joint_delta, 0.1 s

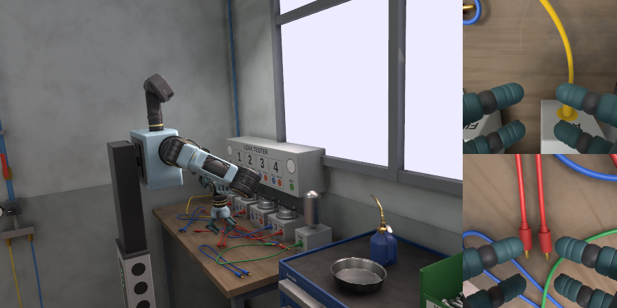R joints 60 49 -104 132 50 -79 126, 263 -130 55, 0 -1 -100, 82 -58 0, 23, tips 19 -20 110, 19 19 110, -19 20 109, -19 -20 109. L joints 53 76 -71 85 83 -73 -81, 442 479 102, 0 0 -100, 0 100 0, 23, tips 19 19 109, 19 -20 109, -19 -20 109, -19 20 109. Torso joints 825. Base. Camera -317 -1503 674, 42 89 -17, 89 -44 -7

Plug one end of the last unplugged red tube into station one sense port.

R500501500500500501499499t500500500i500500500m500500500r500500500 L500500500501500500500499t500500500i500500500m500500500r500501500 B500500500
